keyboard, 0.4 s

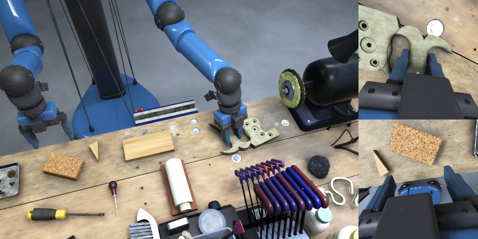R -378 745 409, 9 98 -20, -96 3 -26, 94. L 176 817 455, 17 94 -29, -86 0 -51, 37. Camera 837, 0 84 54, 100 0 0

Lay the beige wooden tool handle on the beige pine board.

L> a3 r13 w1 x36
